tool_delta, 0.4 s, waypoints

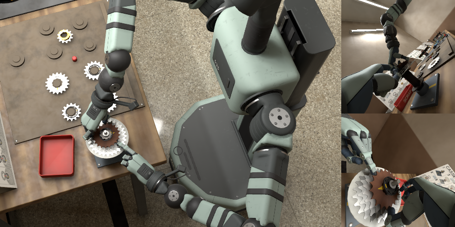R -197 1497 542, 1 100 0, -65 0 -76, 30, tips 13 10 91, 13 69 92, 5 37 63, -8 34 55. L -110 1522 463, -59 67 45, 53 75 -41, 0, tips 27 -65 79, 24 -92 102, 4 -34 54, -8 -32 49. Base. Camera 2453, 1 93 37, 100 -1 0

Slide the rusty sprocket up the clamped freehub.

R503500500500500494499t501500500i500500500m500500500r500500500 L500500500t501499500i500500500m500500500r500500501 B500500500
